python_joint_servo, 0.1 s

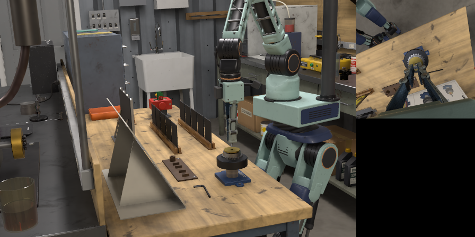R joints -10 27 23 106 -13 50 -120, 444 221 990, 0 0 -100, 35 94 0, 12. Torso joints 391. Base. Camera 1286 1398 1419, -47 -85 -24, -87 49 -5
arm.servo_j([-0.174, 0.472, 0.398, 1.853, -0.235, 0.865, -2.096])
arm.gripper.move(0.012)
torso.move(0.391)
base.move(0.000, 0.000, 0.000)

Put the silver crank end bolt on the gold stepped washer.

arm.servo_j([-0.174, 0.477, 0.396, 1.851, -0.237, 0.862, -2.096])
arm.gripper.move(0.000)
